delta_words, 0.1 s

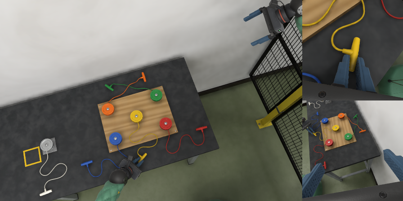R 389 1018 698, -75 66 -8, -16 -6 99, 110. L -115 1525 228, 43 74 52, 77 0 -63, 13. Camera 1541, -3 93 35, 100 3 0

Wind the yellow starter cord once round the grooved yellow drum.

R right 0 tipaway 0 L up 7 close 13
